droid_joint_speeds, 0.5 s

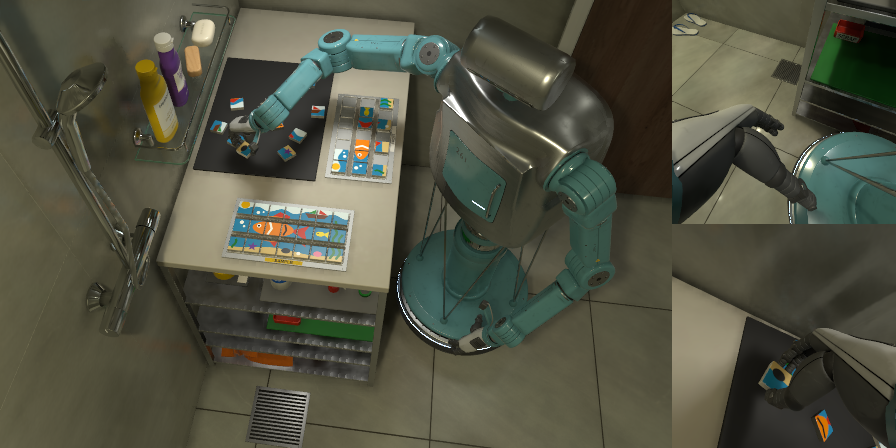R joints 54 63 -47 94 34 -94 92, 519 -505 864, 0 0 -100, 34 -94 0, 36, tips 15 21 124, 21 71 126, 4 72 125. L joints -8 18 -16 68 52 -37 1, 213 190 472, -42 -52 -75, -87 -3 50, 96, tips 15 12 123, 21 -106 124, 4 -106 125. Torso joints 262. Base. Camera 954 572 2219, -31 -44 -84, -82 57 0

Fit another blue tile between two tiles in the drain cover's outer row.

[-0.32, 0.49, 0.02, 0.51, 0.19, 0.57, -0.27, 0.78, 0.000, 0.000, 0.000, 0.000, 0.000, 0.000, 0.000, 0.000, 0.000, 0.00, 0.00, 0.00, 0.00, 0.00, 0.00, 0.00, 0.00, 0.000, 0.000, 0.000, 0.000, 0.000, 0.000, 0.000, 0.000, 0.000, 0.000, 0.000, 0.000, 0.000]
